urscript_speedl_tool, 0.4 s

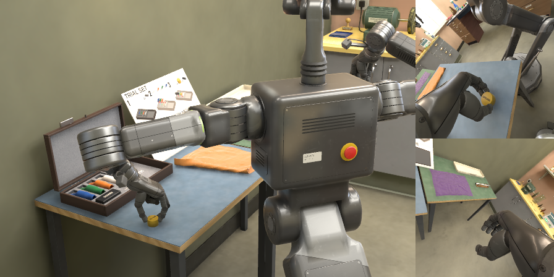R 503 580 1890, 0 100 1, -12 -1 99, 36, tips 15 21 125, 21 72 125, 4 73 125, -12 73 122, -27 75 109. L -181 838 1469, 0 100 0, -97 0 -24, 25, tips 15 -27 124, 23 -68 125, 6 -67 125, -10 -40 59, -21 -39 54. Base. Camera 862, -1 37 93, 100 2 0

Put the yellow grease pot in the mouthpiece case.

speedl(in_tool([0.000, 0.000, 0.000, 0.00, 0.00, 0.00]), a=5) # right
rq_move(159) # right
set_thumb([0.000, 0.000, 0.000]) # right
set_index([0.000, 0.000, 0.000]) # right
set_middle([0.000, 0.000, 0.000]) # right
set_ring([0.000, 0.000, 0.000]) # right
set_little([0.000, 0.000, 0.000]) # right
speedl(in_tool([-0.001, 0.001, -0.072, 0.00, 0.00, -0.10]), a=5) # left
rq_move(228) # left
set_thumb([-0.003, 0.007, 0.006]) # left
set_index([0.002, -0.004, 0.000]) # left
set_middle([0.001, -0.003, 0.001]) # left
set_ring([-0.002, -0.003, -0.003]) # left
set_little([-0.001, -0.002, -0.002]) # left
set_base([0.000, 0.000, 0.000])
